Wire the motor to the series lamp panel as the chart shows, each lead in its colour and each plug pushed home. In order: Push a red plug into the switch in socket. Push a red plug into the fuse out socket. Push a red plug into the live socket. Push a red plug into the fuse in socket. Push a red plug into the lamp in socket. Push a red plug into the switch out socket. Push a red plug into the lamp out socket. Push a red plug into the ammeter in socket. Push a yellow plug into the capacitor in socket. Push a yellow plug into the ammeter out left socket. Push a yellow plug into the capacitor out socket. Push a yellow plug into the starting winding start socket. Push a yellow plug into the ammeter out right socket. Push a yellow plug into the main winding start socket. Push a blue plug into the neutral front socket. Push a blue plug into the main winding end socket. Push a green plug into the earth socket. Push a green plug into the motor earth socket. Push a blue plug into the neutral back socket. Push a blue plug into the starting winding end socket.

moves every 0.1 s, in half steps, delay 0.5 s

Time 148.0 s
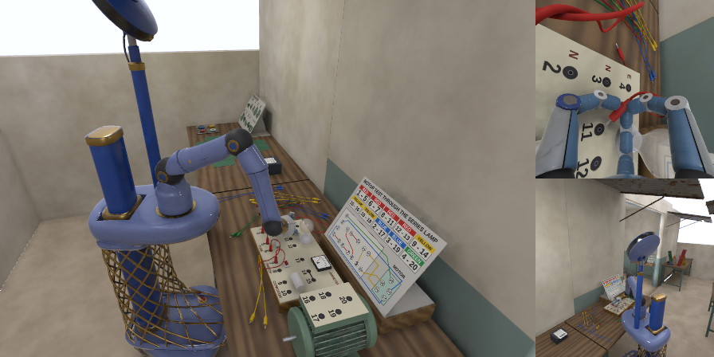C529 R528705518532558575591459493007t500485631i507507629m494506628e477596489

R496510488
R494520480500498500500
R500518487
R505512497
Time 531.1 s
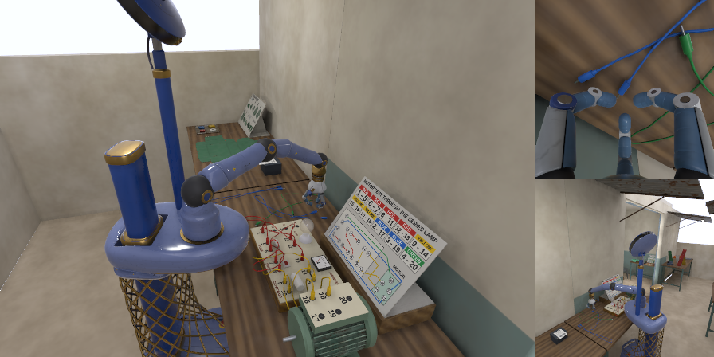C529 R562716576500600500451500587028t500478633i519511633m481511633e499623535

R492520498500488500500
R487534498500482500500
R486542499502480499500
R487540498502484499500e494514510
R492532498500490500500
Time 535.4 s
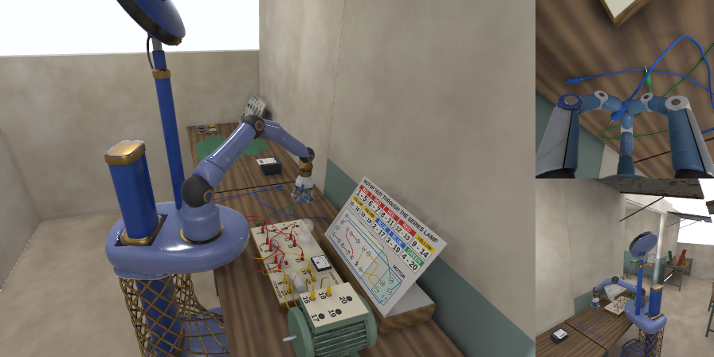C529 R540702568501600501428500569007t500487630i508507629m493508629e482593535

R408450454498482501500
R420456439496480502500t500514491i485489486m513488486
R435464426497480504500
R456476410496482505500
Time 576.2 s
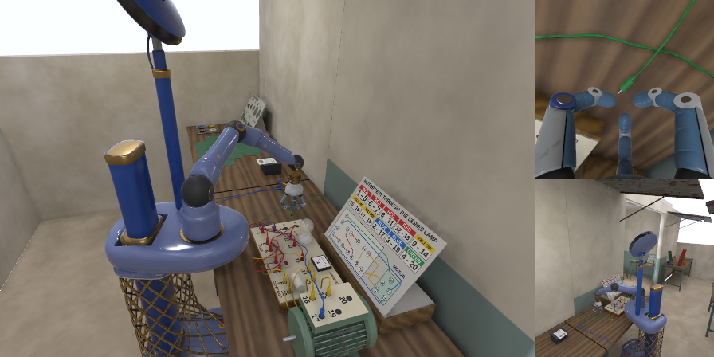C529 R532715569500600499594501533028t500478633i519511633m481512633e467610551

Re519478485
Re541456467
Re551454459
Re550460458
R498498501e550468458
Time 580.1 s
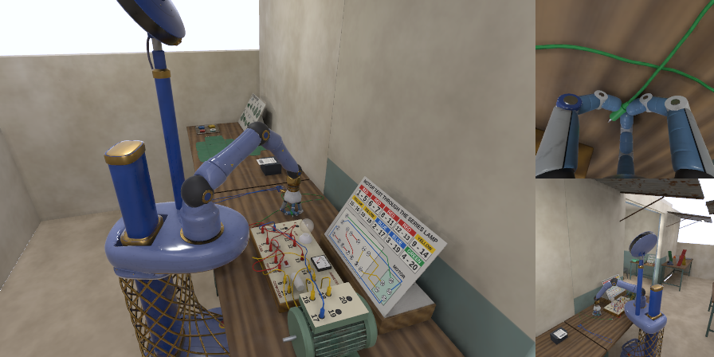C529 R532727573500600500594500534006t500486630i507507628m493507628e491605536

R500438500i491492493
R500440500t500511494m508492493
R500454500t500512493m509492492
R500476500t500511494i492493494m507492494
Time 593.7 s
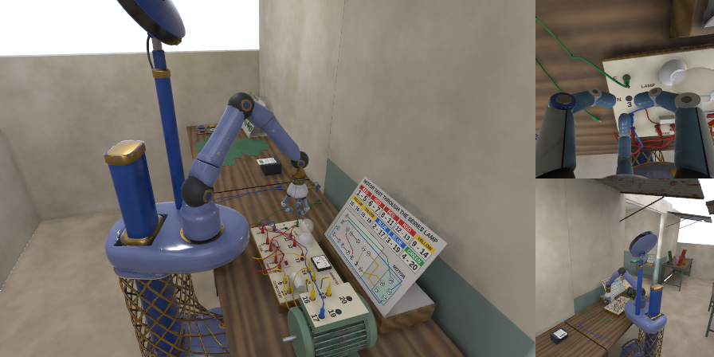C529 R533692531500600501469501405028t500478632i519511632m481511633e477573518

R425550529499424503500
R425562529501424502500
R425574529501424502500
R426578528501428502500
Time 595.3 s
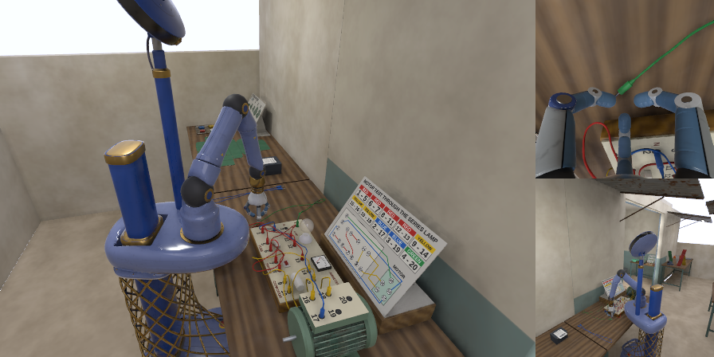C529 R489716547500600500594500465028t500478632i519511632m481511633e471576527

R509542509500510500500
R507542505
R504534503503504501500
R503524501
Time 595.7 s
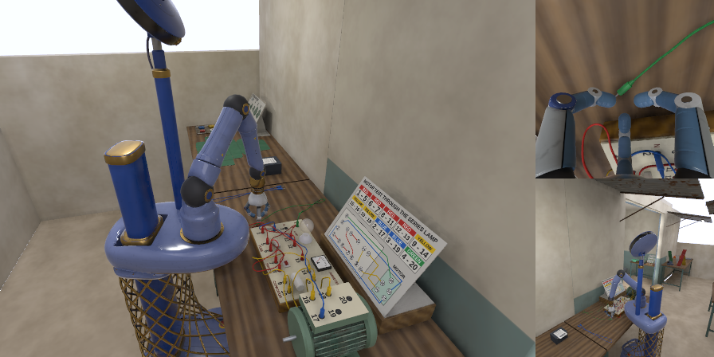C529 R490718548500600500593500463028t500478632i519511632m481511633e472578528

R500516500
Ri500500501
hold
Rt500499502i500500502
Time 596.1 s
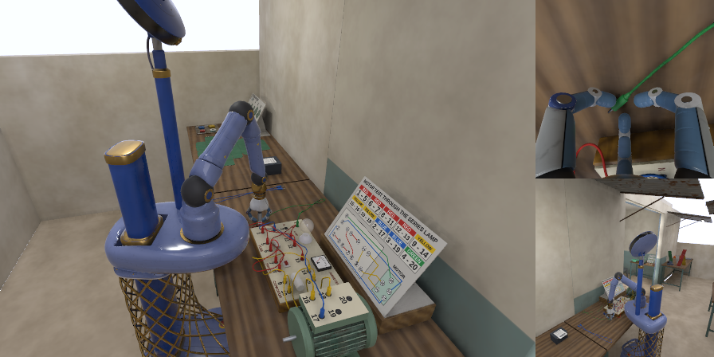C529 R491726549500600500591500459028t500478632i519511632m481511633e477585532

hold
Rt500502502i499499502m501500502
R500506500t500507501i494496501m506497501
R500504500t500510501i491494501m509495501
Rt500505497i492495495m508495495
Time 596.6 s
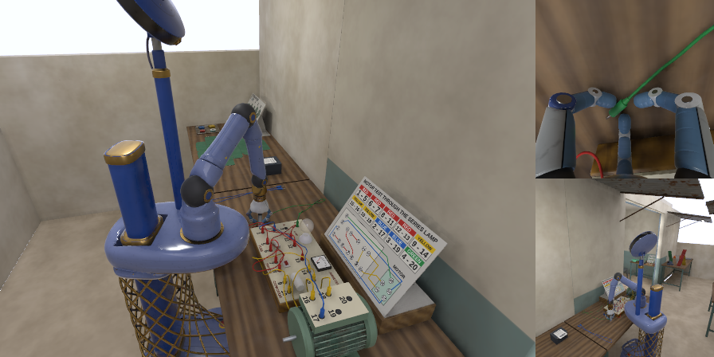C529 R491727550500600501591501458028t500478632i519511632m481511631e478586532

Rt500512492i483490487m517490487
Rt500518486i478487479m522487479
Rt500517488i482488484m519488483
Rt500516490i484488486m515487485
Rt500513493i488490490m511489489
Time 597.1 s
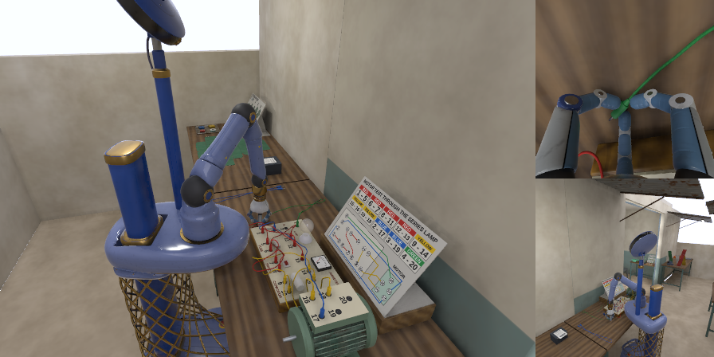C529 R491727550500600501591501458014t500485632i513508632m487508632e478586532

R499498498t500511493i489491491m510490490
R499496498t500513492i488490489m511489488
R500490500t500512492i489490490m510490489
R500478500t500509494i492492493m507492492
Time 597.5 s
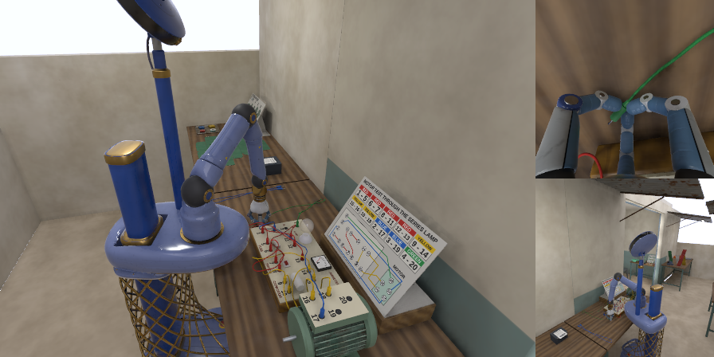C529 R491728550499600501591501458006t500487630i507507628m494508629e478587532

R500456500t500509495m507492493
R500438500m506492493
R500440500t500510494m507491492
R500456500t500511492i490491491m509491490
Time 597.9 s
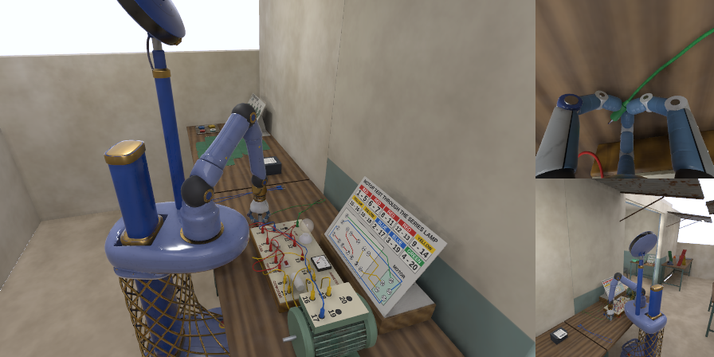C529 R491727550499600501591501458006t500487630i507507629m494508629e478586532

R500478500t500513492i489490490m510490489
R500492500t500512493i490491491m509490490
Rt500509495i493493494m506492493
hold
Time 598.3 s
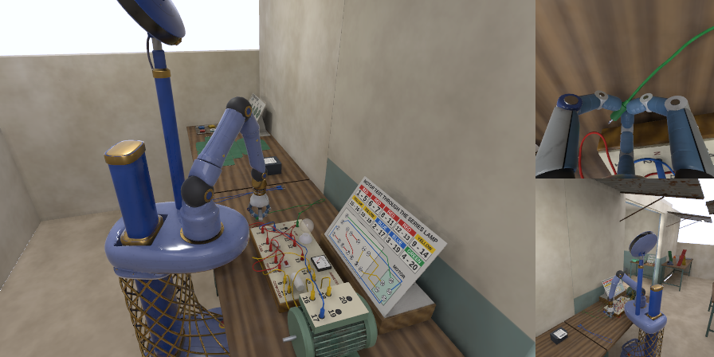C529 R491716549500600501591501458007t500486631i507507629m494508629e472577527

Rm505492494
R503494501
R505488504499500498500
R508478507
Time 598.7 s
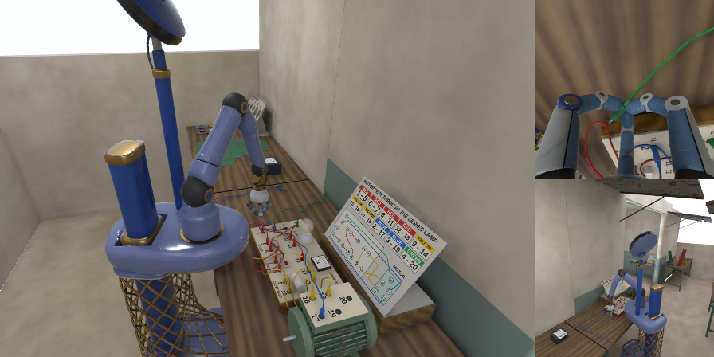C529 R491713550499600501591501458007t500487631i507507629m494508629e471575525

R512470510
R516460512
R520450516498502501500
R524440519
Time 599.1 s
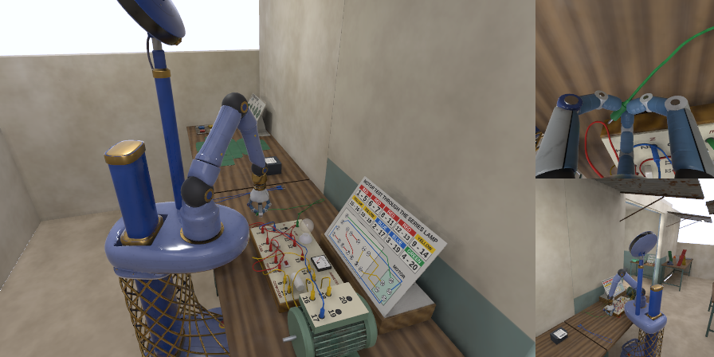C529 R491712550500600501591501458007t500486631i507507629m494508630e471575525

R528430523t500509494m506492493
R532420526500502500500t500511493i492492492m508491491
R534410530t500512492i490491491m509490490
R538402532497504499500t500513491i489490490m510490489
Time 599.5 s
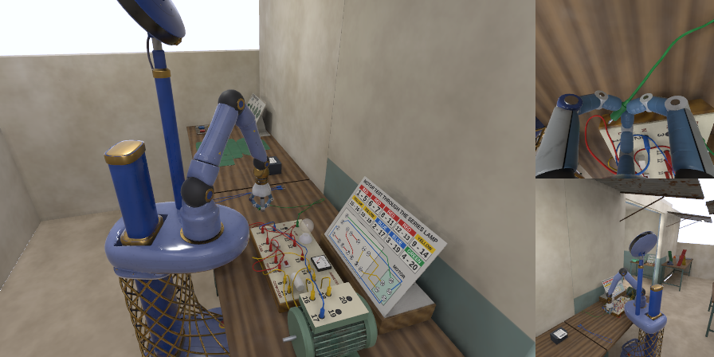C529 R495703553500600500591500458007t500486631i507507629m494508630e467571522

R543392534
R547386534500502500500
R549384528500502500500
R553384519500504500500
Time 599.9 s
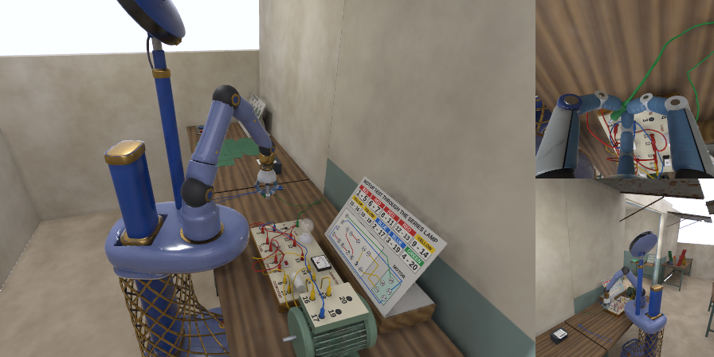C529 R501686558500600500590500457007t500487631i507507629m494508630e464565516

R556386511
R556390499499504498500
R558394490501504497500
R559398480503502496500
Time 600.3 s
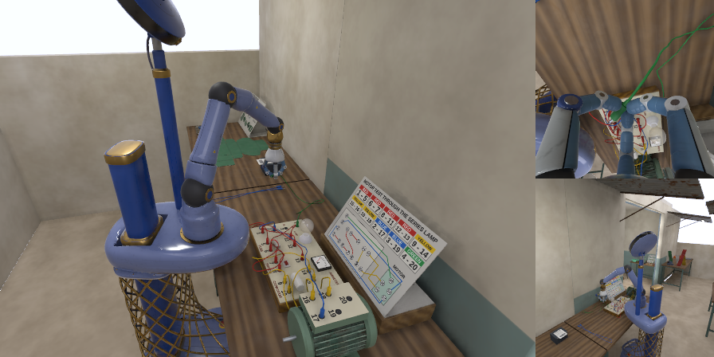C529 R510665564500600500589500455006t500487631i507507629m494508629e462563512

R561398470503502494500
R563402457503504494500
R565406447504504491500
R566412437505502488500
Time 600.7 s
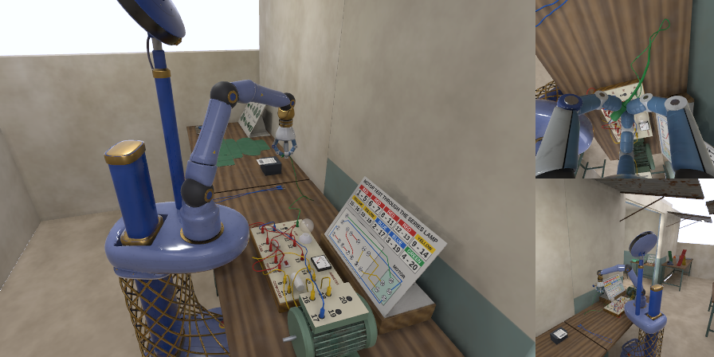C529 R523638565501600500588499453006t500487631i507507629m494508629e465562509

R567418426505502488500
R563426414503504489500
R561438406502504487500
R560446400502504487500
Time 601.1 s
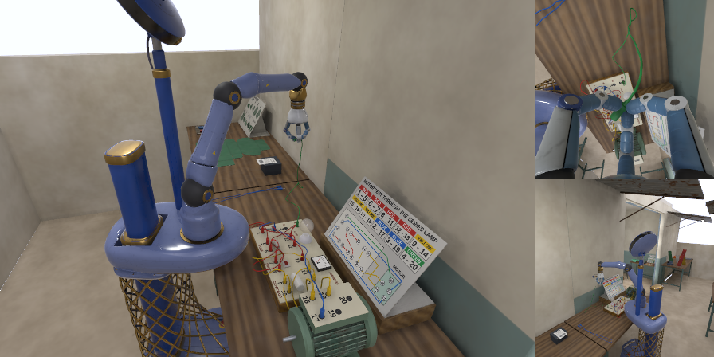C529 R536617557506600503587496451006t500487631i507507629m494508629e468562505

R555452396502502487500
R551462391501504488500t500511493i491491492m508491491
R549468388499504489500t500510493i492491492m507491492
R545476385497504490500t500508495i494493495m505492495
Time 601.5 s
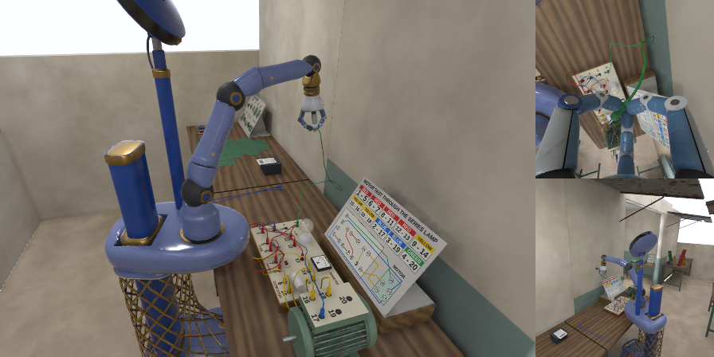C529 R548602542514599506585491449006t500487631i507507629m494508629e471561501

R543486382496504493500
R536496376495504496500m505492494
R532506374494504497500
R525516373493504499500
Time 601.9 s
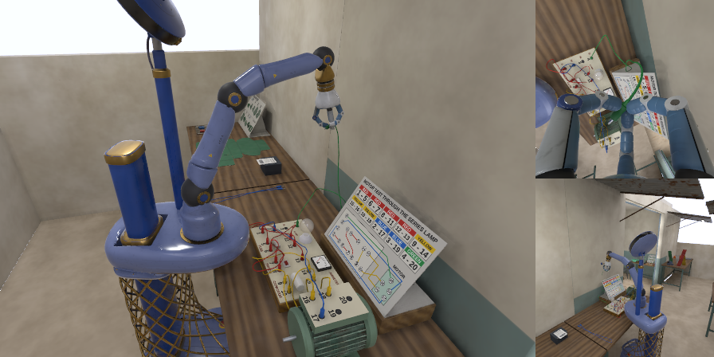C529 R562592516523597507583484446006t500487631i507507629m494508630e474559491

R519524370493504504500t500509494i494492494m506492493
R514530370494504506500i495493494m505493494
R511534372494504506500i494492494m506492493
R507538376494504506500t500511493i492491492m507491492
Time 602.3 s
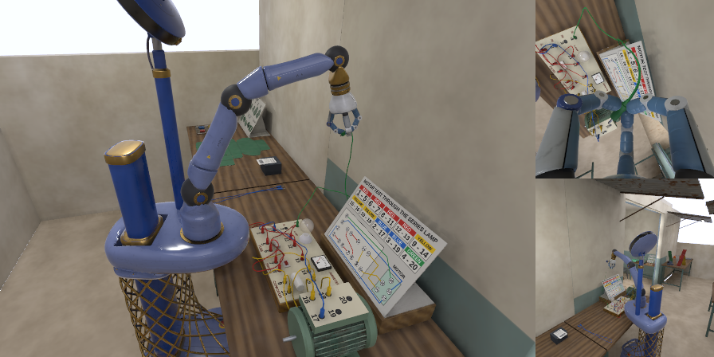C529 R569590493527596504581480445007t500486631i507507629m494508630e477560486

R505536386494504506500t500512492i491490491m509490490
R503536394495504507500t500511493i492491492m508491492e532524471
R498534403497502506500t500509494i494492494m505492493
R496534416497502506500t500508495i495493495m505493495
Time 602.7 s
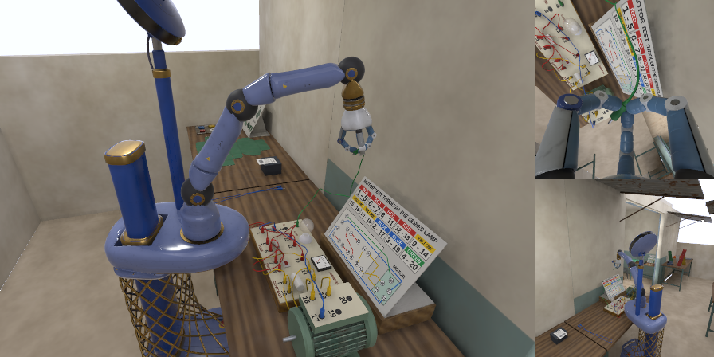C529 R574597462524597499580480444007t500486631i507507629m494508630e483562477

R494530426497502506500
R494528438498502505500m505493494
R494526446498502505500
R493522456
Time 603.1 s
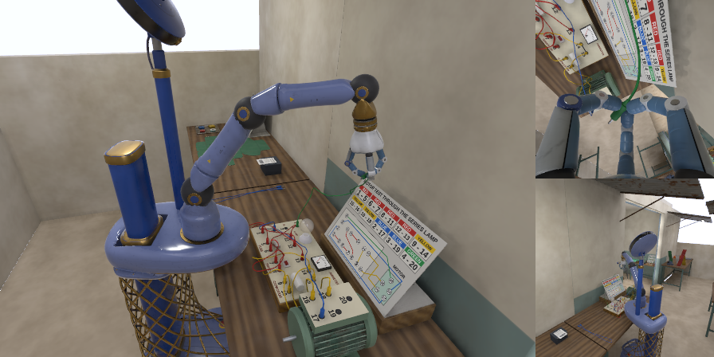C529 R574605439519598496580482442007t500486631i507507629m494508630e490567469

R495518464
R497512477498502501500
R496510484
R497514490503500496500
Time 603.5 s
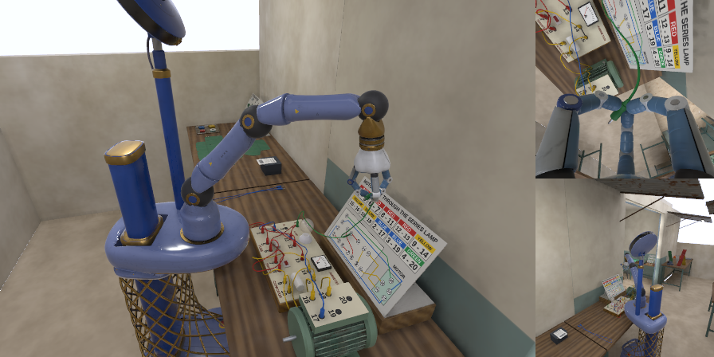C529 R573611424514599495580485441007t500486631i507507629m494508630e494571463

R497526490505500488500
R495546487508502477500
R493568483513504468500t500509494i494492494m505492494
R490588478517504459500t500511493i492491492m507491492
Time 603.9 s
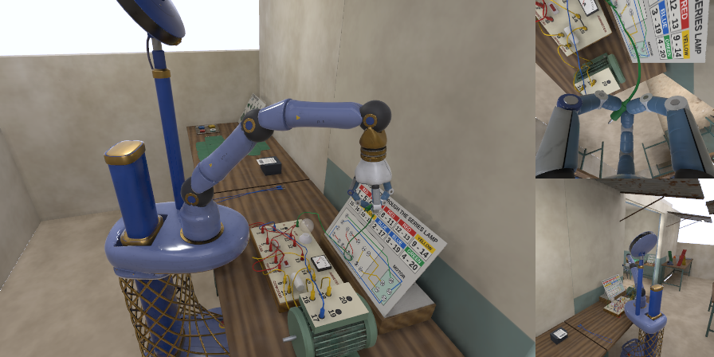C529 R572615419513599494579486441007t500486631i507507629m494508630e495572461

R490600473520504453500t500512492i491490491m509490491
R490606473524506451500t500513491i490490490m509490489
R490606473524506451500
R489604472523504454500m509490490e496518432
